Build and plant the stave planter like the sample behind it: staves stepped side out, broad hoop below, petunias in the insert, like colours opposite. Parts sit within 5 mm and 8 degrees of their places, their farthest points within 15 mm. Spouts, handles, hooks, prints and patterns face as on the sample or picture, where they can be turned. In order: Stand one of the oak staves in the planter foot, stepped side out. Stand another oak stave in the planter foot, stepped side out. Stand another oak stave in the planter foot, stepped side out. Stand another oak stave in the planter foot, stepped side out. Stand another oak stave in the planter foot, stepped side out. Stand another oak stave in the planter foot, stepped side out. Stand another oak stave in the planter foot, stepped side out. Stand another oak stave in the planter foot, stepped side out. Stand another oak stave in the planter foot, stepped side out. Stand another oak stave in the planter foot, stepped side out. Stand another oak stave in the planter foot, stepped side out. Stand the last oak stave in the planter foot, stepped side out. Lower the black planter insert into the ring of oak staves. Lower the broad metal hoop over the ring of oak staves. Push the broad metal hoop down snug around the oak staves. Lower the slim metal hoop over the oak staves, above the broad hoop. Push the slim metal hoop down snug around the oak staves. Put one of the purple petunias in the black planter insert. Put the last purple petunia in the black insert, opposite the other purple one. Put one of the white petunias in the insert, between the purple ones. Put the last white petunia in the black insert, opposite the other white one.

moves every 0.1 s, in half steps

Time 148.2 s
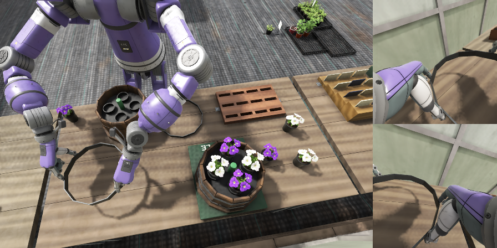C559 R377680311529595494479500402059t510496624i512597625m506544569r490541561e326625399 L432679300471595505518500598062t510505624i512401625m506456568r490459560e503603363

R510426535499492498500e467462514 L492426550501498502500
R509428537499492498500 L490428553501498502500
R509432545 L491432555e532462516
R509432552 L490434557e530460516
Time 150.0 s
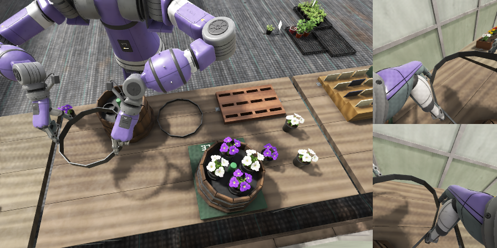C559 R381654337530595495481501402059t509496624i511597625m506544569r490541561e312613413 L435654327470595506517499599062t509505624i512401625m506456568r490459560e522589378

R510492512498498499500 L492492515 B453491528
B445490532
B443489534
B445489533
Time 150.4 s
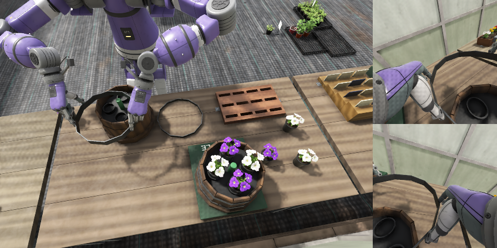C559 R390653358530595497490500400059t509496624i511597625m506544569r490541561e314613425 L445653353470595502507500600062t509505624i512401625m506456568r490459560e526589411

B451490530
B460492524
B473495517
B488498508
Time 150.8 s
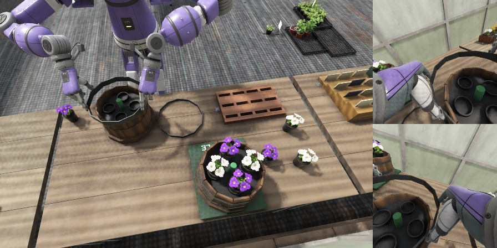C559 R395653374530595499498500400059t509496624i511597625m506544569r490541561e315613435 L450653374470595499500501600062t509505624i512401625m506456568r490459560e528589437

R510500493
hold
hold
hold
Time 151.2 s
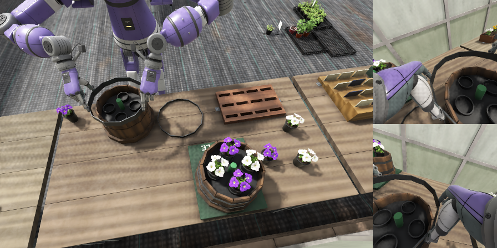C559 R396654373530595500498501400059t509496624i511597625m506544569r490541561e315613435 L451654372470595500500500600062t509505624i512401625m506456568r490459560e528589437

hold
hold
hold
R504500501498496494500 L489500505501502504500
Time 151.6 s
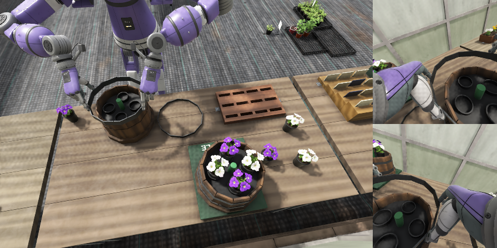C559 R396654374530595500498500400059t509496624i511597625m506544569r490541561e315613435 L451653373470595500500500600062t509505624i512401625m506456568r490459560e528589437

R501504504499494490500 L486506510500500508500
R496514507499490484500 L483514520499496517500
R493522510500488479500 L481520528498492521500
R493526512501488483500 L478526533499492517500
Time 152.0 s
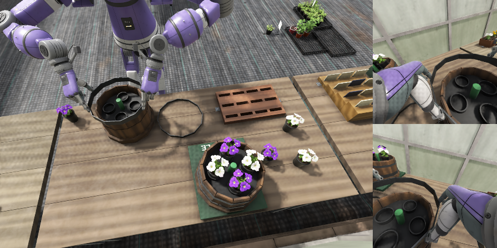C559 R393657375539592501503500400059t509496624i511598625m506544569r490541561e311613441 L449657376461592498495500600062t509505624i512401625m506456568r490459560e530594440

R493528512501488489500 L478530533499492511500
R498524509500490494500 L484526523500496506500
R506518505 L487516512
R509508504 L491506505
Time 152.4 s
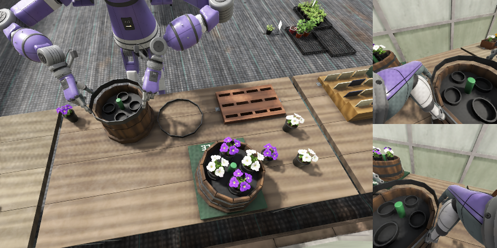C559 R391662376543590504508500400059t509496624i511597625m506544569r490541561e309614445 L447662381457590496490500600062t510505624i512401625m506456568r490459560e531599441

hold
hold
hold
hold
R509506504 L490506503501500502500
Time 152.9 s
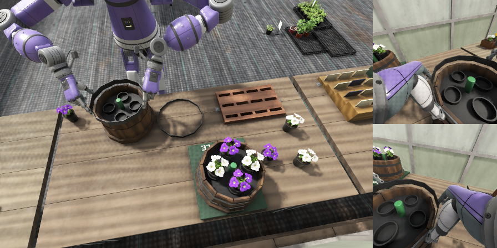C559 R392663376543590504508500400059t509496624i511597625m506544569r490541561e309614445 L447663381457590496490500600062t510505624i512401625m506456568r490459560e531599441

R510516505501496498500 L491518505
R510528505 L491528505
R509534504 L491534505e492514494
R509536504 L490534503
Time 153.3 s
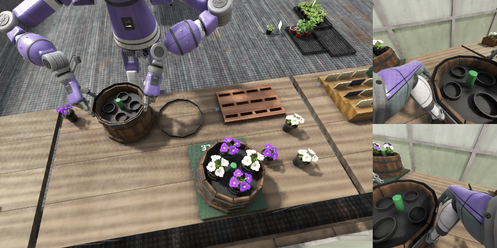C559 R392670376543590505509501400059t509496624i511598625m506544569r490541561e309617445 L447670382457590496489499599062t509505624i512401625m506456568r490459560e530603440

R509532504 L492530500
R509528504 L490528503
R509520504 L492520500
R509516504 L492514500
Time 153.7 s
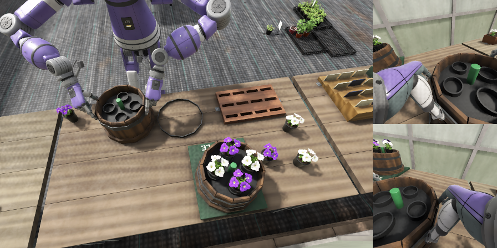C559 R391676377543590505509501400059t510496624i511598625m506544569r490541561e310619445 L447676382457590496489499599062t509505624i512401625m506456568r490459560e529606440

R509514504 L490512501
L490506503
L492500502
hold
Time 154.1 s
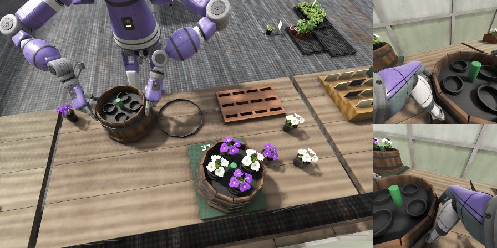C559 R391677377543590505509501400059t509496624i511598625m506544569r490541561e310620446 L447677382457590496489499599062t509505624i512401625m506456568r490459560e529607440

hold
R509512502 L492512500
R509530502 L492530500
R509542504 L492542502501502502500
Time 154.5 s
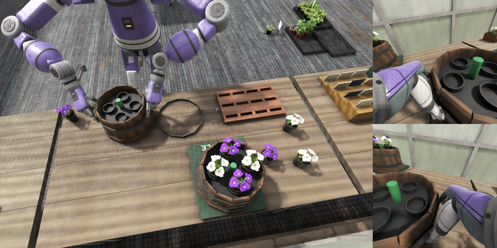C559 R391682377543590505509501400059t510496624i511598625m506544569r490541561e311622446 L447682382457590496489499599062t510505624i512401625m506456568r490459560e528610440

R509544504 L492544502
R509540504 L490540503e490522493
R511532503e508512493 L490532501
R509524504 L492524500
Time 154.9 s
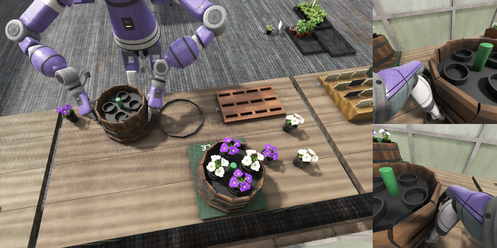C559 R391690377543590505509501400059t509496624i511598625m506544569r490541561e313626445 L447690382457590496489499599062t510505624i512401625m506456568r490459560e526614439

R511516501 L492516500
R511512503 L492514502
L492504500
hold
hold
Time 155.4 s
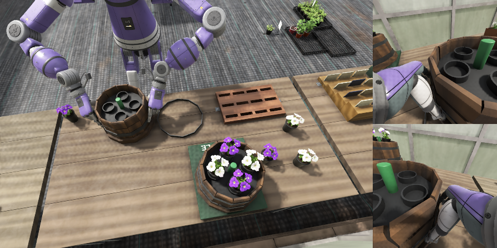C559 R391692377543590504509501400060t509496624i511597625m506544569r490541561e313626445 L447692382457590496490499599062t510506623i513401625m506456568r490459560e526616440

R502500501t506504501i504496501 L501500502t505496502i502504502m500500501r500500501
R496498501499498498500t506499501i504501501m500500502r500499502 L509498502499502502500t505500501i502500500m500500503r500501503
R496488499500498494500t505493500i503506500m500500505r500499505 L506488500498502507500t504505500i502495499m500500505r500501505
R500476500501500489500t503492499i502508499m500500505r500499505 L502476501499500511500t502507499i501493498m500500505
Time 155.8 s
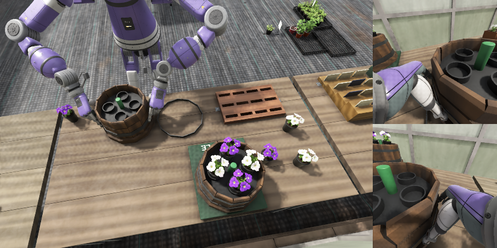C559 R390690376546589505509500400067t513491624i515602625m506543572r490540564e312625446 L448690382454588496491500600066t514509624i515400625m506456572r490460564e527616441

R500474500500500487500t502493498i501506498 L502474501499500511500t502506498i501491497r500500503
R500480500501500489500t502496499 L500478500498500509500i501496499
R506488500t501499500i500501500m500500501 L493488498t501500500i500499500
R513496502 L485496498t500499501
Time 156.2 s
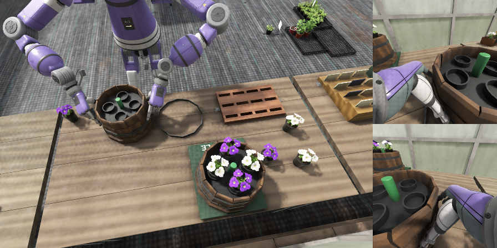C559 R392686377551586505509500400073t515486623i515606623m506543574r490540566e311624447 L447686382449586495490500600072t516513623i515395624m506456574r490460566e529614443

R515500502 L485500498501500502500
R515502502 L487502500
R511508501t501502501 L490508501
R509514502t503503501 L494516500
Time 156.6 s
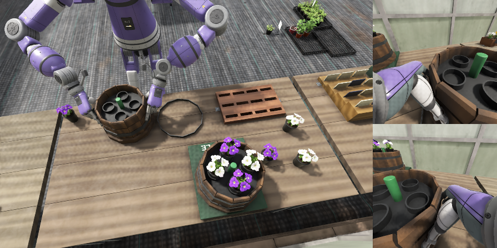C559 R393687377551586505509500400076t512485622i514608623m506543574r490540566e312625446 L445687382449586495490500599074t514514622i514394623m506456574r490460566e528616442

R507522502 L494522500i502500500e492510494
R506524500t505505502i502497502 L494528502t502497501e490512493
R506528500i502495502 L492532500t503496502i502502501
R508522500t505505502 L492528500t504495502
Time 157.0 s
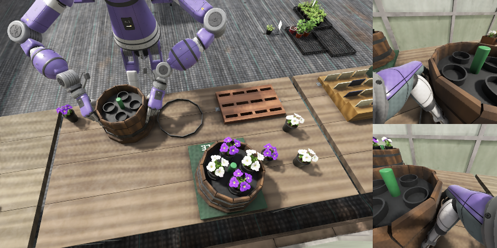C559 R394692377551586505509500400075t513485622i514607623m506543574r490540566e313627446 L445691381449586494490500599077t513517621i515393623m506456574r490460566e527618442

R511520503t505506502i502496502 L490524503t504493502i502503501
R512520505t505507503i502496502 L488524503t504492503
Rt505509503 L488516501t505491504
Ri503495502 Lt507490504i502505502
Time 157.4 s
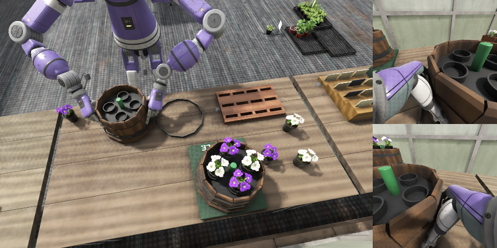C559 R394692377551586504509500400077t514484621i514608623m506543574r490540566e314628446 L445693381449586494490500599078t514518621i515392623m506456574r490460566e526619442

Rt506511504i503494503 Lt505488504
Lt505487505
Rt505512504i502493503 Lt505486504i501506502
Rt505513504i502492503 Lt505485505
R511514503 L490514503t505484505i501507503
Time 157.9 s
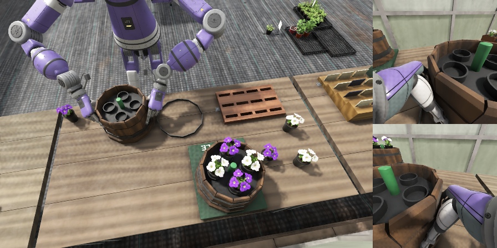C559 R394693377551586505509500400076t515485622i515608623m506543574r490540566e314628446 L445693381449586495490500599078t514517621i515392623m506456574r490460566e526619442

R503508503t505514504i502491503 L497506503t506483505
R494498502 L506496505t506483505i501508502
R485488498t504514504i501490503 L515488502t505483505i501509503
R479478498 L523480502i501508502
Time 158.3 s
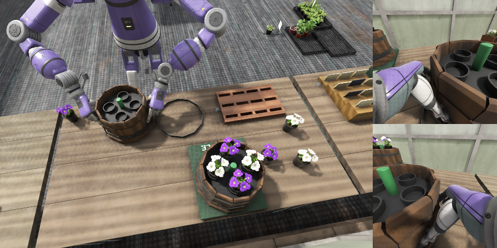C559 R391691377551586505509500400064t517493624i516600626m506543574r490540566e312626447 L447692382449586496490499600065t516507625i516398625m506456574r490460566e528618443

R477456498500498500500t503506502i501499501 L521458502499500498500t504492502
R478432496499496502500t501501500i500506498 L520446505501496496500t502498500i499496499e519456509
R471418494498492509500t497492498i499510497 L520468517503488489500t498508498i499494499e512472507
R462414492500488515500t496490497 L522504531503482480500t496512497i499495499e504498505
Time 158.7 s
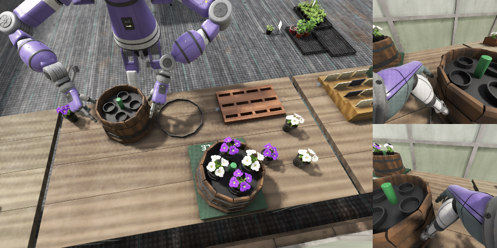C559 R386678376548587506513499401061t519497626i517601625m506543574r490540566e307617448 L452683384452588494487500599060t519501626i516396624m506456574r490460566e532611445

R458414491498486515500t497491498i499504499 L524530539503480476500t496511497
R462420490498486515500 L519540538504480478500
R469438492500488513500 L513536530506484484500
R482462495500492506500 L509522516504490491500i500499500
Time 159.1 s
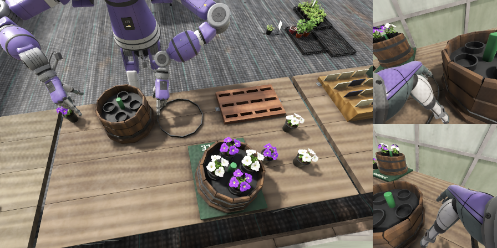C559 R378661374538592509522500402071t516488623i516605624m506543574r490540566e304607450 L457690391467594491473500596071t515512623i516395624m506456574r490460566e530615445

R491482496499496502500
Rt499500500 L501504504501498498500
hold
hold
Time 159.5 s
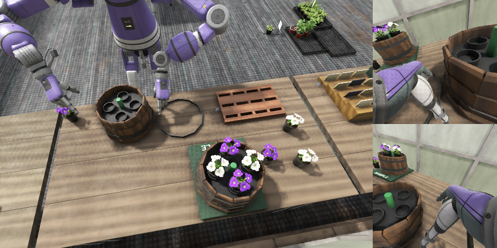C559 R376659374537593509524500403071t515488623i516604624m506543574r490540566e304606450 L457691392470595491470500595071t515512623i516396624m506456574r490460566e530616445

hold
hold
R500502500 L499502498
R499504498 L499504498
hold
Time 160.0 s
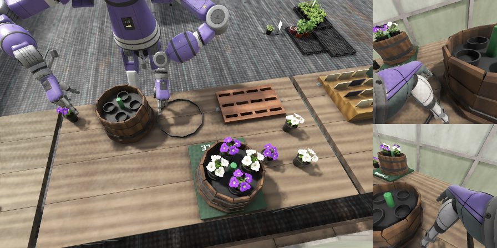C559 R376659374537593509524500403071t515488623i516604624m506543574r490540566e304606450 L457692392470595491470500595071t515512623i516396624m506456574r490460566e529616445

hold
hold
B501500502
B501498508
B502496518
